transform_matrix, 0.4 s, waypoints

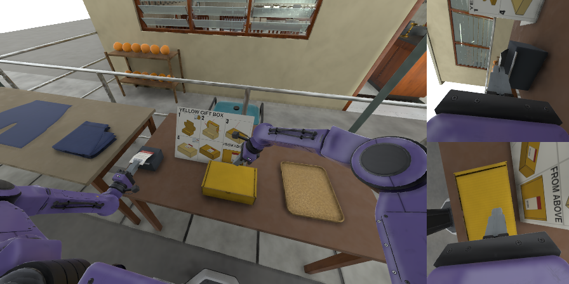R 585 10 152, 0 42 -91, 100 0 0, 0. L 506 496 106, 100 -1 0, 0 0 -100, 0. Base. Camera 130 18 727, 69 15 -71, 22 -98 0
right matrix: -0.005 1.000 0.000 0.585 0.907 0.005 0.422 0.010 0.422 0.002 -0.907 0.152; gripper: 0.000
left matrix: -0.007 -0.002 1.000 0.506 -1.000 0.004 -0.007 0.496 -0.004 -1.000 -0.003 0.106; gripper: 0.000
base: 0.000 0.000 0.000

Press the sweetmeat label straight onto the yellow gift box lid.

right matrix: -0.005 1.000 0.001 0.586 0.907 0.004 0.421 0.009 0.421 0.003 -0.907 0.152
left matrix: -0.010 0.001 1.000 0.501 -1.000 0.004 -0.010 0.350 -0.004 -1.000 0.001 0.121; gripper: 0.001
